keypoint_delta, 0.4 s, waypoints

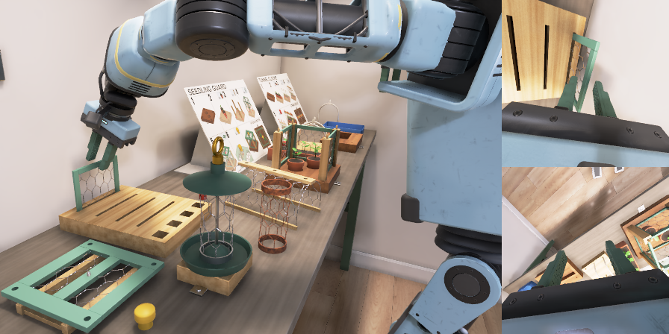R 449 103 1168, 0 100 1, -71 1 -70, 66. L -329 252 757, -42 90 15, -84 -44 31, 28. Base. Camera 1225, 1 32 95, 100 -4 0

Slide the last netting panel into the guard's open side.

R500500500 L496511502498498500498499501 B500500500
